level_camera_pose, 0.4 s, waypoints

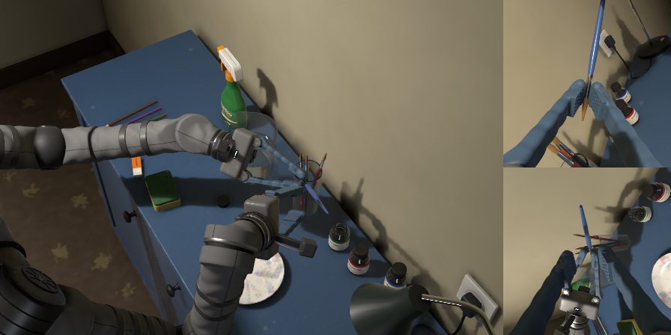R 65 1010 744, 45 52 72, -1 81 -58, 30. L 81 1093 866, 89 9 -45, -37 72 -58, 5. Camera 2131, -1 77 64, 100 2 0
R516753436545552572499581442030 L520773467589509455463572442005

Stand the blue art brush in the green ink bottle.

R525762449544551574499583444030 L520773467589509455463572441000
